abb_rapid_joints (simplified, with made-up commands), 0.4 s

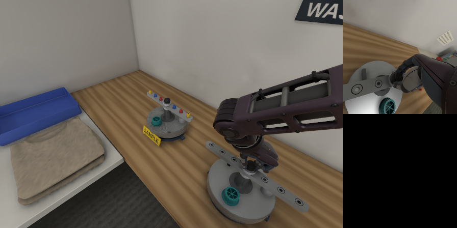R joints 131 -1 -130 109 104 -78 149, 441 -18 167, 0 0 -100, 51 -86 0, 19, tips 10 22 104, 18 54 105, 7 54 105, -9 36 47, -18 35 43. Torso joints 606. Base. Camera 126 43 538, 66 40 -63, 52 -85 0
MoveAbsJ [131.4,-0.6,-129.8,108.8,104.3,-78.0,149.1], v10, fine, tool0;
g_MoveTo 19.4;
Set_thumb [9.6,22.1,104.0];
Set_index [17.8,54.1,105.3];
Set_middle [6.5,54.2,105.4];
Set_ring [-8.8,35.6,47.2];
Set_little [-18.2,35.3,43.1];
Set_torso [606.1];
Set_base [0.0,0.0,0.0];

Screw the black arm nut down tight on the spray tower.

MoveAbsJ [130.6,-3.2,-130.8,102.9,112.6,-81.5,154.5], v60, fine, tool0;
g_MoveTo 4.5;
Set_thumb [17.7,57.5,86.7];
Set_index [16.7,33.0,96.3];
Set_middle [4.0,34.5,95.3];
Set_ring [-9.0,35.8,46.9];
Set_little [-17.9,35.3,43.1];
Set_base [-0.2,0.0,0.0];
